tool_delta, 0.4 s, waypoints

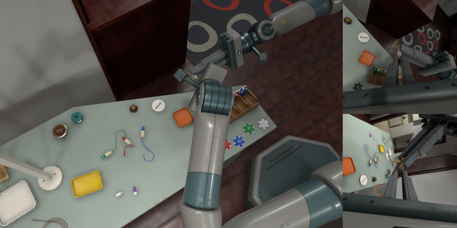R 74 795 448, -84 12 -52, -28 -93 24, 13. L 88 772 411, -2 79 61, 39 -55 74, 9. Camera 1007, 0 93 36, 100 0 0

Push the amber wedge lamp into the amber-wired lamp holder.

R502500500500501500487 L506503506515500516491
